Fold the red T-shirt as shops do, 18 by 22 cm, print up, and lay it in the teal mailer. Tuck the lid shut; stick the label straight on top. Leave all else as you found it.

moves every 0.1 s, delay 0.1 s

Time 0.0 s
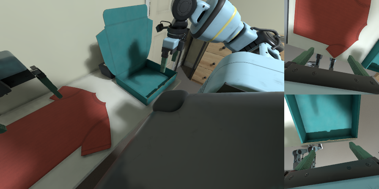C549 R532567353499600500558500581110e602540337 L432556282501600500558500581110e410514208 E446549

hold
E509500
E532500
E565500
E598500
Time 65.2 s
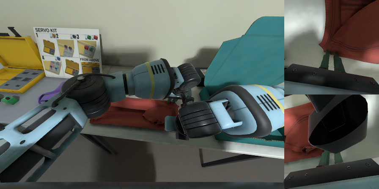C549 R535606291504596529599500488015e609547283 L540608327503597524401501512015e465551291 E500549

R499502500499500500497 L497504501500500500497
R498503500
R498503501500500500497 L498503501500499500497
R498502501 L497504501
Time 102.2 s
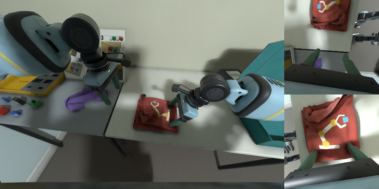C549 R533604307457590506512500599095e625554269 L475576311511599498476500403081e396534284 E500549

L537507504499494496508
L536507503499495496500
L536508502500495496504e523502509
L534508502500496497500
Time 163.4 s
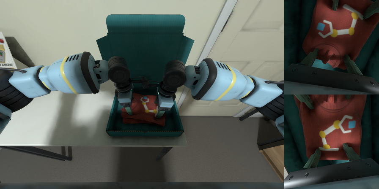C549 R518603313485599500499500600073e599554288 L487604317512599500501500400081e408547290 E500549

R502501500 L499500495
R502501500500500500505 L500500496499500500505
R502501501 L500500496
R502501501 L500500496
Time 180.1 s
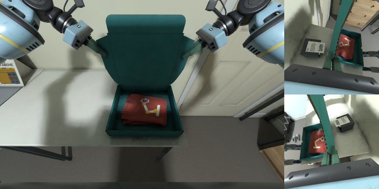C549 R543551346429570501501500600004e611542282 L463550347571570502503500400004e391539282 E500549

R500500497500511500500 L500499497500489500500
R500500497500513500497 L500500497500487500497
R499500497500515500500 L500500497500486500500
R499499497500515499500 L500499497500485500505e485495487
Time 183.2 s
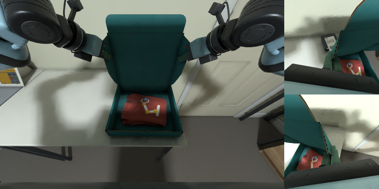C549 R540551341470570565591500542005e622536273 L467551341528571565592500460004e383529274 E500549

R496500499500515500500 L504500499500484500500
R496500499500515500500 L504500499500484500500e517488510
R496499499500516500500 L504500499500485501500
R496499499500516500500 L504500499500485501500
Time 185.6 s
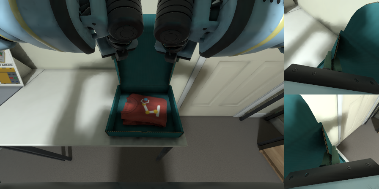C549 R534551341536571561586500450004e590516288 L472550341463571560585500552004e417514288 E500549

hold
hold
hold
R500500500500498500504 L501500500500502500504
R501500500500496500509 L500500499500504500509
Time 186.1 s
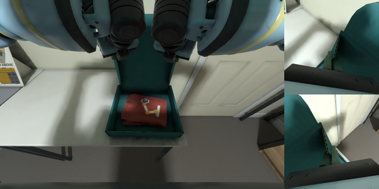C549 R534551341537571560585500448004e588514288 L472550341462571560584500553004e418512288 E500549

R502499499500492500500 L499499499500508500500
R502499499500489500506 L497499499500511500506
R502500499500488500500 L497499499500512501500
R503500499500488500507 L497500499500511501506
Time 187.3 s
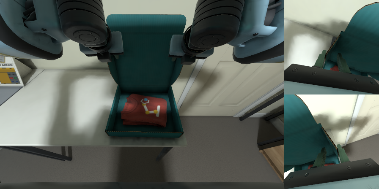C549 R537550340509570570599500488036e606517280 L470550340490570570599500514036e400516282 E500549

hold
hold
L500500500499501500500
R500500499
R500501498500499500500 L501501499e500497499
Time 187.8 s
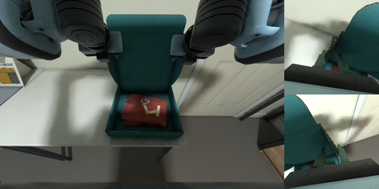C549 R537550340508570571599500488036e607517280 L469550340491571570599500513036e400516282 E500549

R500500498 L501501498500501500500
R500500498500499500500 L501500498
R499500497500498500500 L501500498500502500500
R499500497499497500500 L501500498500502500500
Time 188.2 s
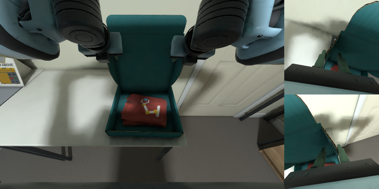C549 R537550339507570571599500490036e607517280 L470550339492571570599500512036e399515281 E500549

R499500497 L502500497500502500500
R498500497500498500500 L502500497500503500500
R498500497500497500500 L502500497500503500500
R498500497500497500500 L502500498500502500500
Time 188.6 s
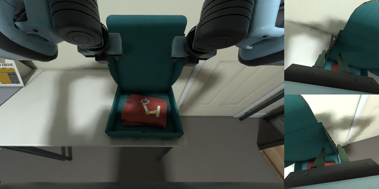C549 R537550338505571570600500493036e608518279 L470550338494571570600500508036e398515281 E500549

R498500497500498500500 L502500498500502500500
R497500498500498500500 L502500498500503500500
R497500499500498500500 L502500498500503500500
R497500499500497500500 L503500498500502500500
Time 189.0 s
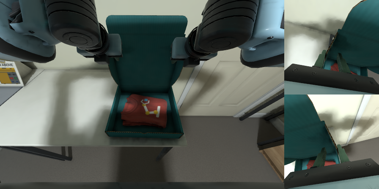C549 R536550336502571570600500497036e609518279 L471550337497571570600500504036e397516280 E500549

R497500498500497500500 L503501499500502500500
R497500499500498500500 L503501499500503500500
R496500499500498500500 L503500499500503500500
R496500499500497500500 L504500499500502500500
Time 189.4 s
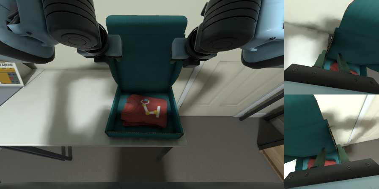C549 R535550336499571570600500501036e609518279 L472551337500571570600500500036e397516280 E500549

R496500499 L504500500500502500500
R495500500500499500500 L505500500
R493500500 L505500501500501500500
R492501501 L507500501
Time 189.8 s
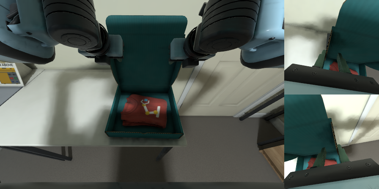C549 R533550336498571570600500504037e609519279 L474550337502571570600500498037e397516281 E500549

R492501501 L508500501
R492501502 L509500501
R492501503 L509500502
R492501503 L508500503
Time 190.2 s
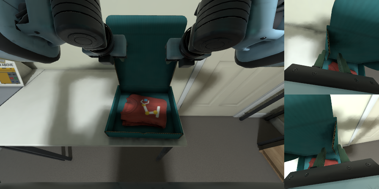C549 R530550336498571571600500503037e606518281 L476550337501571570600500498037e400516282 E500549

R492501503 L507500503
R493501503 L507501502
R495500502 L505501502e504498501
R496500501 L504501502e503497500
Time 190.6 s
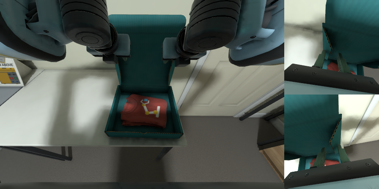C549 R528550337498571571600500503037e604518282 L479550338501571571600500498037e402516283 E500549

R497500501
L502500500
hold
hold
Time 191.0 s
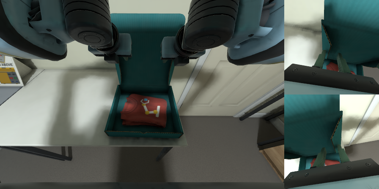C549 R527550338498571570600500503037e604518282 L479550339502571570600500497037e403515283 E500549

hold
R499500499
R500500499e502497498 L500500499
R500500499 L499499498
R501500498500499500500 L498499498
R502500497 L498499497
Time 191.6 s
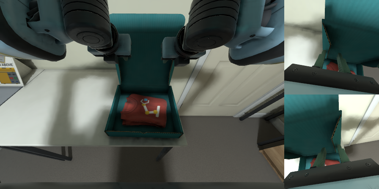C549 R528550337498571570600500503037e604517282 L479550338502571570600500497037e402515283 E500549

R503500497 L497499497
R504500498500499501500 L496499497
R504500498 L495499497
R505500498500499500500 L495499498
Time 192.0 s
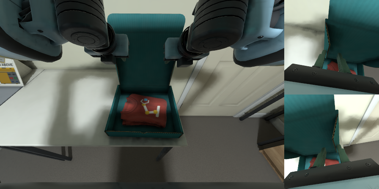C549 R530550336497571570600500505036e606518281 L477550337502571570600500497036e401515282 E500549

R507500499 L493499499
R509500500 L492500500
R509500501 L492500500
R508500501 L492500500
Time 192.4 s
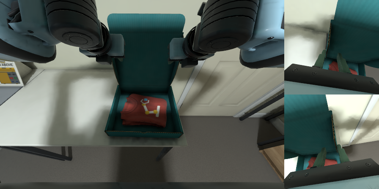C549 R533550336496571570600500505036e609518279 L474550337502571571600500497036e398516281 E500549

R506500500 L492500500
R504500497 L494499497
R502500491 L496495491
R502500486 L497491485
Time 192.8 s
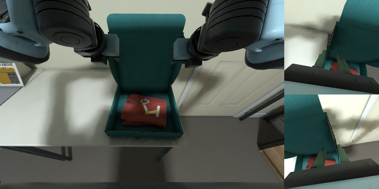C549 R535550335496571570600500505036e611519278 L471550336502571570600500497036e395516279 E500549

R502499482e505497495 L499488481
R502499482e506495494 L500485481500501500500
R501501485499500500500 L501484487500504500500
R501502488497500500496 L502484493499508501500
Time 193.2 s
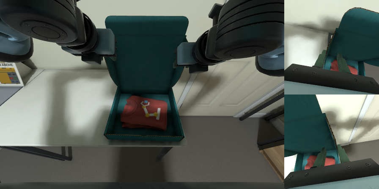C549 R536550328496571570600500505036e613518276 L471544328503571571600500496036e393514277 E500549

R501504491495500500500 L503482497499512501500e493495492
R500506493493500500497 L505480499499516501503e491496491
R500509494492501500500 L506478499498518502500e493497493
R500511494493501500500 L507477499498518502500e495498495
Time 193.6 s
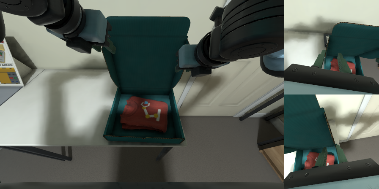C549 R536552324496576565600501505029e614518275 L473536327516572568597501476039e390512274 E500549

R501513494493500500500 L508476499498518501500e498498497
R501514494493500499495 L508476499498518502503e500496498
R501514495493501499500 L508476499499518502500
R500515496493501500500 L509477499499518501500
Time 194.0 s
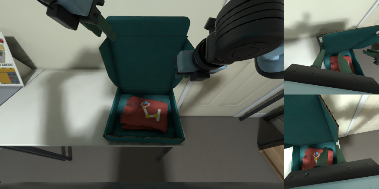C549 R536558321497583556600500504024e613519276 L476525326531575559587503450042e389510272 E500549

R500515496492500500500 L510479499498517501500
R500516495492500500495 L510481499498517502503
R501515495493500500500 L509484499499518502500
R501514495494500500496 L509487499499518502500
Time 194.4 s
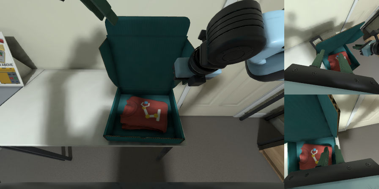C549 R537565319498589546600501504019e613522277 L480516326544576547571503429045e392509274 E500549

R501514495494500500500 L509489502498517502500
R501515495493501500495e498503502 L510489506498516501500
R502516495493501500500e499502501 L510490511499516501500
R502516495493500500500e500505501 L509492514499516502504
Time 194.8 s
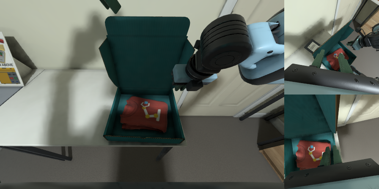C549 R537571317498593537600501503010e613525278 L484511328553578533550502414045e397510278 E500549

R503516495494500500500 L509493515499516502500
R503516495494500500497 L510494516499516501500
R502514496494500500500 L509497516499515501500
R501513497494501499500 L507499515499513502500
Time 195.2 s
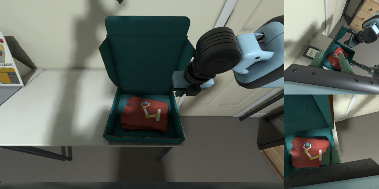C549 R538578315498596529600501503005e613527279 L488508334557580518528502404049e408509283 E500549

R501512498495500499500 L506500514499511501500
R501511498496500500495 L506500513499509501500
R501509498497500500500 L505501513499508501500
R501508498498500500500 L505501511500507501500
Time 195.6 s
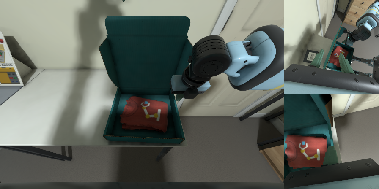C549 R539583314499598522600500502000e613530280 L491508340558581507512500401049e419508286 E500549

R500506499498500500500 L504501510500506501500
R500505499498500500500 L502500508500505500500
R501504499498500500500 L502500507500504500500
R501504500 L501501505
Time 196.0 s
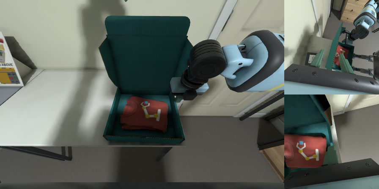C549 R539586314500598519600500502000e612531280 L492508345558581501503500400049e429506287 E500549

L501501503500501501500
R500501500 L500500502500501500500
R500500500499500500500 L501499501500501500500
hold
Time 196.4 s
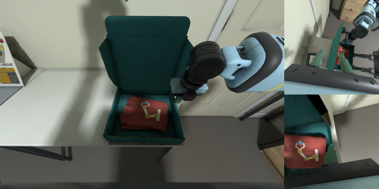C549 R539586314499598518600500502000e613532280 L492508346558582500501500400049e433505287 E500549

hold
hold
hold
R500502500
R500503500
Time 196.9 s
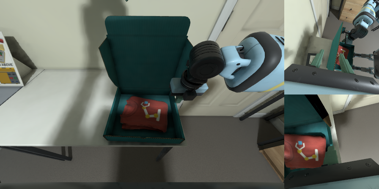C549 R539586314499599517600500502000e613532280 L493508346558582500500500400049e434505287 E500549

R500505499
R500505499501501500500
R500506500
R500506500
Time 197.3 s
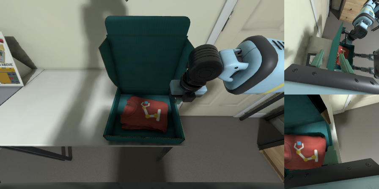C549 R539588314500598518600500501000e613533280 L493508346558582500500500400049e434505287 E500549

R500506500
R500505500
R500505500
R500506499
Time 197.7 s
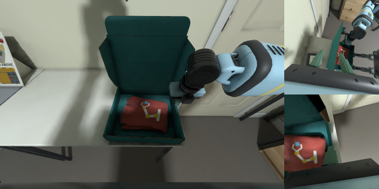C549 R539591314500598518600500501000e613534280 L493508346558582500500500400049e434505287 E500549

R500505499500501500500
R500500500500500500500
hold
hold
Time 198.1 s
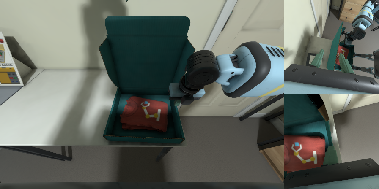C549 R539591314500598518600500501000e613535280 L493508346558582500500500400049e434505287 E500549

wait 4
R500501500
R500503500
R500504500
R500504500499501500500
hold
R500503500
hold
